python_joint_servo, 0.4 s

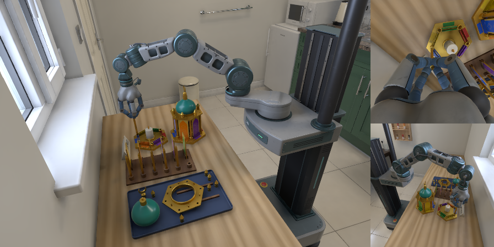R joints 40 -22 49 62 0 69 -115, 663 -265 151, 0 0 -100, -11 99 0, 2, tips 0 -9 155, 10 0 156, 0 12 156, -12 0 156. Torso joints 583. Base. Camera 665 800 730, -20 -82 -54, -96 28 -7
arm.servo_j([0.697, -0.379, 0.849, 1.085, 0.008, 1.206, -2.008])
arm.gripper.move(0.002)
arm.move_thumb(0.000, -0.009, 0.155)
arm.move_index(0.010, 0.000, 0.156)
arm.move_middle(0.000, 0.012, 0.156)
arm.move_ring(-0.012, 0.000, 0.156)
torso.move(0.583)
base.move(0.000, 0.000, 0.000)

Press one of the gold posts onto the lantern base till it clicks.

arm.servo_j([0.700, -0.381, 0.865, 1.097, 0.007, 1.178, -2.008])
arm.gripper.move(0.000)
arm.move_thumb(0.000, 0.023, 0.128)
arm.move_index(-0.038, 0.000, 0.104)
arm.move_middle(0.000, -0.037, 0.104)
arm.move_ring(0.036, 0.000, 0.105)
base.move(0.000, 0.000, 0.001)
